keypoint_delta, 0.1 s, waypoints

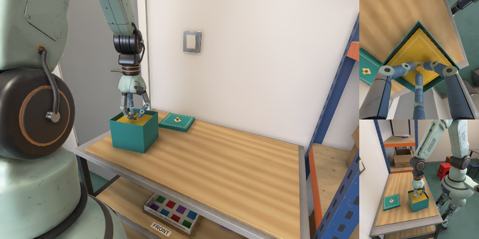R -160 287 649, 0 100 0, -100 0 4, 23, tips 0 -19 146, 17 10 146, -17 10 146. Base. Camera 417, 1 43 90, 100 -3 0

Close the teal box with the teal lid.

R500475500505499500496499500t500500500i500500500m500500500 B501500500
